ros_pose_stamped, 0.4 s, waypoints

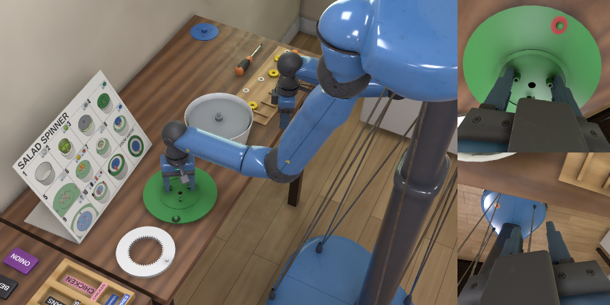R 327 -107 95, 0 0 -100, 41 -91 0, 40. L 507 235 28, 0 0 -100, -82 -57 0, 62. Base. Camera -179 1187 1458, 32 -59 -74, -88 -48 0
right_pose: {position: {x: 0.3274, y: -0.1066, z: 0.0954}, orientation: {x: -0.978, y: -0.208, z: -0.001, w: 0.000}}
right_gripper: {position: 0.0399}
left_pose: {position: {x: 0.5069, y: 0.2352, z: 0.0277}, orientation: {x: -0.886, y: 0.465, z: -0.001, w: 0.000}}
left_gripper: {position: 0.0622}
base: {forward: 0.0000, left: 0.0000, turn_left: 0.000}

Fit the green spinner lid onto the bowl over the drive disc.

right_pose: {position: {x: 0.3272, y: -0.1065, z: 0.0956}, orientation: {x: -0.978, y: -0.208, z: -0.001, w: 0.000}}
left_pose: {position: {x: 0.5077, y: 0.2280, z: 0.0955}, orientation: {x: -0.904, y: 0.427, z: -0.001, w: 0.000}}
left_gripper: {position: 0.0522}
base: {forward: 0.0001, left: 0.0000, turn_left: 0.000}
